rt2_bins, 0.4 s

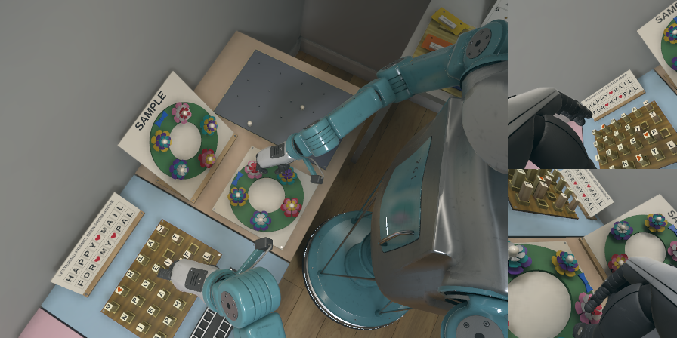R 412 -78 64, 0 0 -100, 98 20 0, 8, tips 15 30 124, 16 63 125, 6 44 73. L 473 250 303, 0 0 -100, -100 0 0, 96, tips 15 12 123, 21 -106 124, 4 -106 125. Base. Camera 344 286 1092, 11 -33 -94, -97 -25 -2

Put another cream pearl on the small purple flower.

0 169 68 128 128 128 116 225 128 125 129 128 130 128 128 128 128 128 128 128 128 128 128 0 128 128 128 128 128 128 128 128 128 128 128 128
